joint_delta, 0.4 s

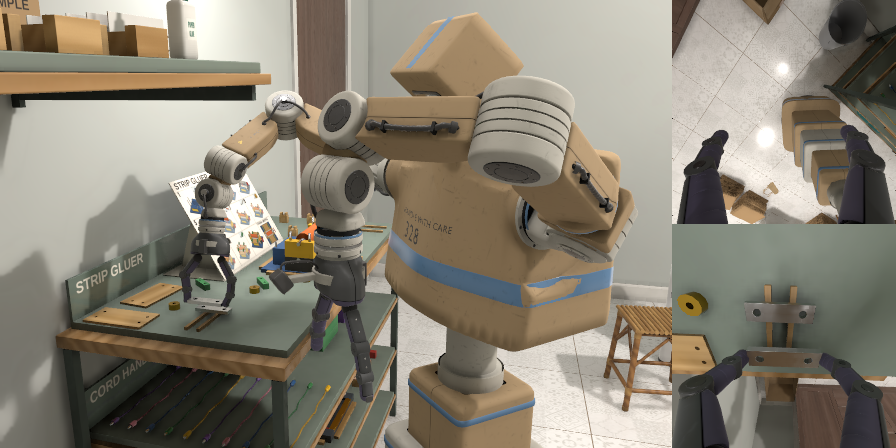R joints -45 129 22 101 -38 20 -3, 425 -407 873, 18 20 -96, -74 67 0, 78, tips 0 -48 146, 0 47 147. L joints 125 27 -106 101 -84 29 -108, 391 220 995, 0 0 -100, 0 -100 0, 126, tips 0 75 146, 0 -74 147. Torso joints 443. Base. Camera 689 853 1354, -41 -88 -24, -91 42 -1

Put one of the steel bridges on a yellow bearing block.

R775356341595355500383485t500515499i500479498 L500500499498500500499500 B500500500
